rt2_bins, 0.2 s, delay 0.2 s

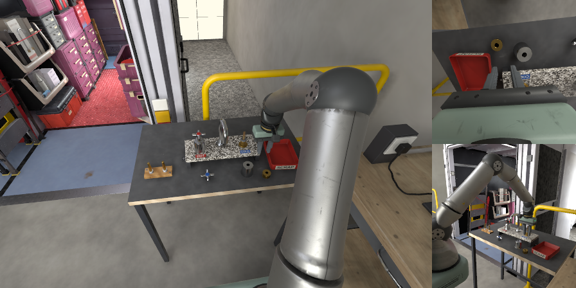R 571 -145 127, 1 0 -100, 2 100 0, 28. Base. Head -8 44. Camera 13 138 736, 71 -10 -70, -15 -99 0

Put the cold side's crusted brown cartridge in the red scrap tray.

0 160 144 142 128 128 128 189 128 128 128 128 128
